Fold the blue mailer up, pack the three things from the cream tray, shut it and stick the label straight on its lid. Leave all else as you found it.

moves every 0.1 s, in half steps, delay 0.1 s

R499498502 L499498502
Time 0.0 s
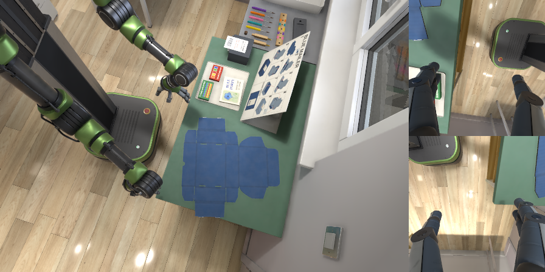C573 R440783282500600500599500484126t500425646i512574647m488574647e393703332 L469783389500600500401500516126t500575645i512426647m488426647e421700435

B499497499
B497490498
B494480495
B492470493
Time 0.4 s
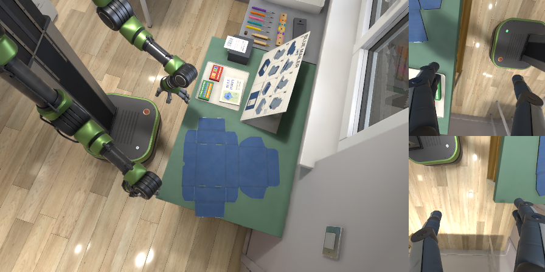C573 R439783280499600500599500484126t500425646i512574647m488574647e392703330 L469783387500600500401500517126t500575645i512426647m488426647e420700433

L494498494 B489460490
B486452488
B484446487
B483441486
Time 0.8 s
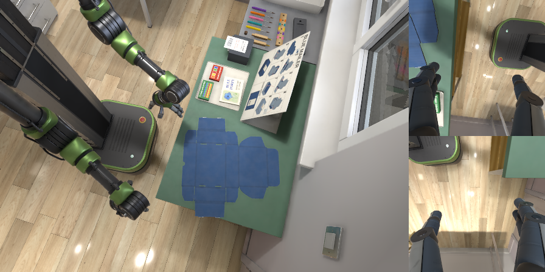C573 R427783262499600500598500481126t500425646i512574647m488574647e384703316 L460783367500600500402500520126t500575645i512426647m488426647e414700418

B482438485
B482437484
B482438484
B483440485
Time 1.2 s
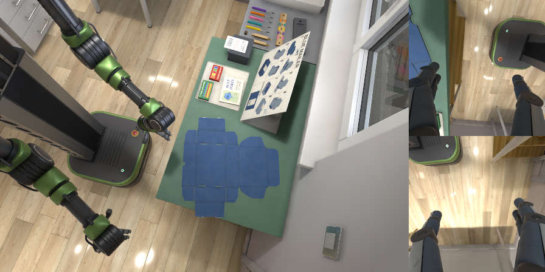C573 R409783235500600500597500477126t500425646i512574647m488574647e368703292 L447783339500600500403500524126t500575645i512426647m488426647e403700392

B484444486
B485449488
B487456489
B490465491
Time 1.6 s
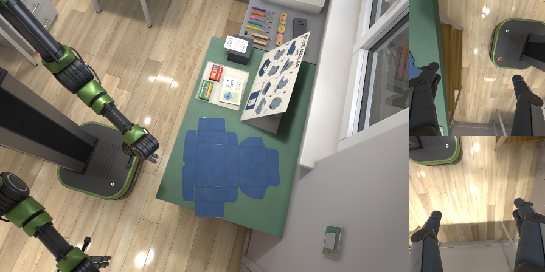C573 R391783210500600500596500473126t500425646i512574647m488574647e350703266 L432783313500600500404500528126t500575645i512426647m488426647e390700365

B493475493
B496485496
hold
hold
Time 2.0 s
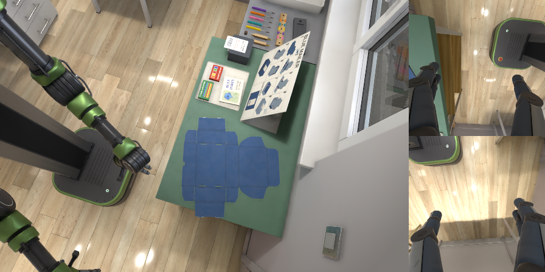C573 R385783203500600500596500471126t500425646i512574647m488574647e345703259 L428783305500600500404500529126t500575645i512426647m488426647e386700357

hold
hold
hold
hold
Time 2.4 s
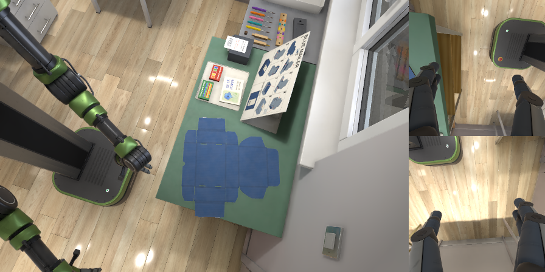C573 R385783204500600500596500471126t500425646i512574647m488574647e345703259 L429783306500600500404500529126t500575645i512426647m488426647e387700358

hold
hold
hold
R513496498494500494500t500501500i500499500m500499500 L513496498495496497500t500498500i500502500m500502500
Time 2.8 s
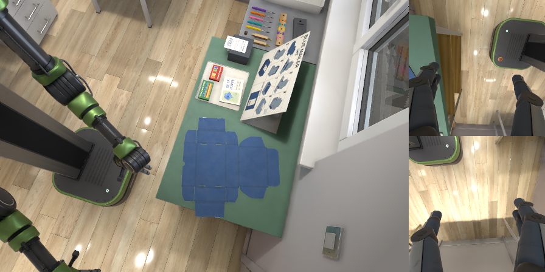C573 R385783203500600500596500471126t500425646i512574647m488574647e345703259 L428783305500600500404500529126t500575645i512426647m488426647e387700357

R529496492489498487500t500510500i500490500m500490500 L529492492492490493500t500490500i500510500m500510500
R556494478485500479500t500512500i500488500m500488500 L556484478484480488500t500488500i500512500m500512500
R584494467481500474500t500511500i500489500m500489500 L581476470478470482500t500489500i500511500m500511500
R606492457477502469500t500510499i500490499m500490499 L602466466471464478500t500489500i500511500m500511500
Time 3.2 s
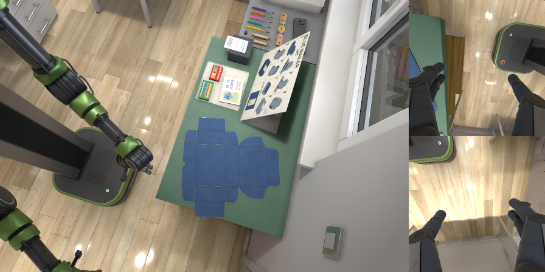C573 R390783201506600495596492472111t500435646i512563647m488563647e345703260 L434782303504600496403505523111t500565646i512437647m488436647e387699358

R619490455474502466500t500511500i500489500m500489500 L615458472470458477500t500489500i500511500m500511500
R624484458473504463500t500511500i500489500m500489500 L620450480469456479500t500489500i500511500m500511500
R626478467476506462500t500512500i500488500m500488500 L622442488471456482500t500498500i500502500m500502500
R628472475479508461500t500511500i500489500m500489500 L620438498472456485500t500488500i500509500m500509500
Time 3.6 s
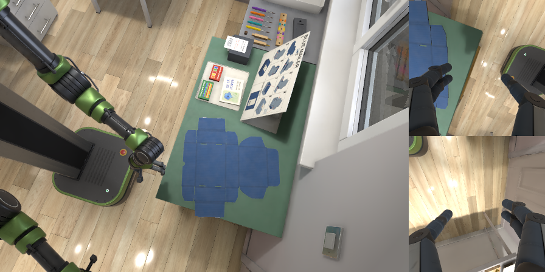C573 R412781193526595480591469473083t500449646i512549647m488549647e351701256 L454774298519596481402519496086t500552646i512449647m488449647e392698359

R628468482483510462500t500511500i500489500m500489500 L620434507472456485500t500499500i500501500m500501500
R628462489486514461500t500511500i500488500m500488500 L617430515473458486500t500487500i500510500m500510500
R630458495491516462500t500512500i500488500m500488500 L616428521473458486500t500501500i500500499m500500499
R627454503492516463500t500512500i500488500m500488500 L613426529475458487500i500499500m500499500
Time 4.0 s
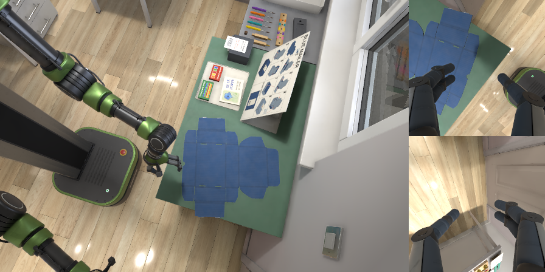C573 R432776190542586470581450470056t500463646i512536647m488536647e357699254 L473764299531591473407523471072t500544646i512455647m488455647e397697361

R628450510495516462500t500507499i500495499m500495499 L612426535475460487500i500497500m500497500
R624446515497518463500t500503500i500497500m500497500 L608422542476460490500t500503499
R623444521501520463500t500507498i500494499m500494499 L606420546476462490500
R623442525503520464500t500516495i500488497m500488497 L602420552476462490500
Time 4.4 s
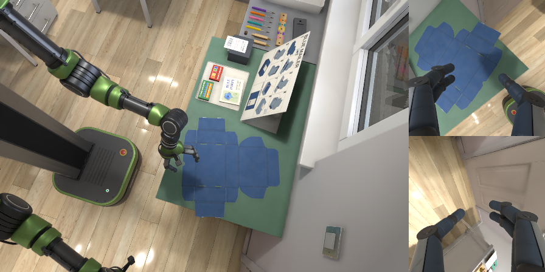C573 R453768192555575464567434465042t500470645i512529647m488529647e363697253 L491752304542585470417523449079t500549645i512452647m488452647e402696364

R621440529507520465500t500504499i500497499m500497499 L597420557476462490500
R619438535509520466500t500496502i500503501m500503501 L594418562476464490500
R616436540512522465500t500491503 L590416567476464490500
R613434545514522466500 L586416571476466490500
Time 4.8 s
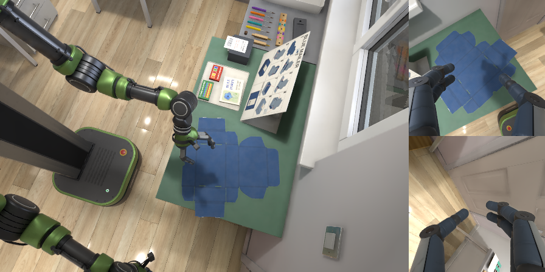C573 R472759196564566460549425455037t500473645i512527646m488527646e370694253 L506740313553579469430519431080t500549645i512452647m488452647e406694368

R610434553516522465500 L583416576477466491500
R607432558520522468500 L579414578477466491500
R605432562521522469500 L575414581477466491500
R602432567525522471500 L570414585477468488500
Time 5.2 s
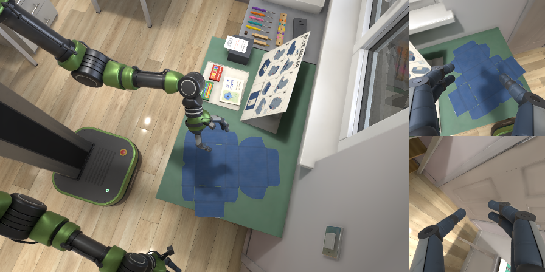C573 R487750203569559458531423444040t500471645i512528647m488528647e375692253 L518728323561573469443513419080t500549645i512452647m488452647e409693371

R597432571527522472500 L565414586476470490500
R593430578531522472500 L560414590478470489500
R590430583533520473500 L555416587477472491500
R586432585533520476500 L544428578482476491500
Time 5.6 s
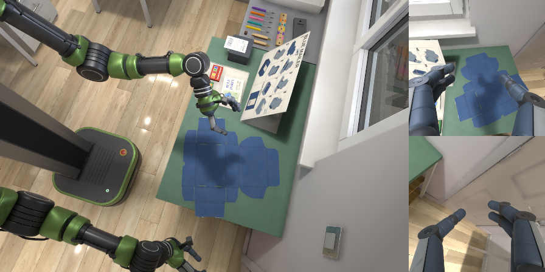C573 R505738216573554457510430429040t500471645i512528647m488528647e384687256 L530713338570565472460504409080t500549645i512452647m488452647e412691377

R581432589535520477500 L534442563485482493500
R578432594538518481500 L522462541491488495500
R573434599539518482500 L511478521495492497500
R570432601541516483500
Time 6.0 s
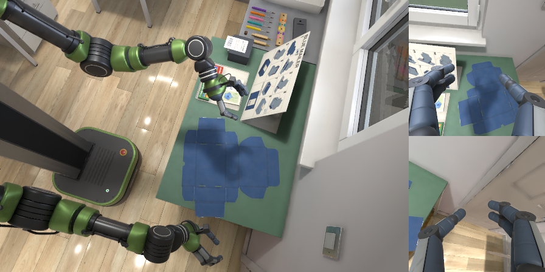C573 R516729228574554459496443418040t500471645i512528647m488528647e389683258 L535706346574562473467499406080t500549645i512452647m488452647e414691379

R566434603543516484500
R561436607543516487500
R557434610545514488500
R551436613544514489500
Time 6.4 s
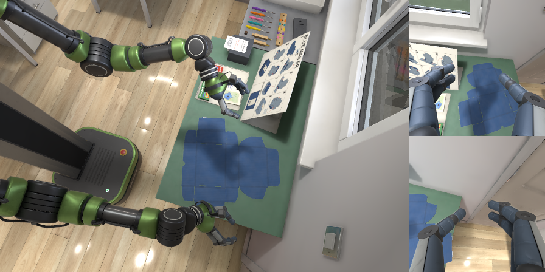C573 R528718247575557466483466407040t500471645i512528647m488528647e398677264 L535706347575561474468499405080t500549645i512452647m488452647e414691379

R545436614545512492500
R539440608541510494500
R532448597538508495500
R524460573528506496500
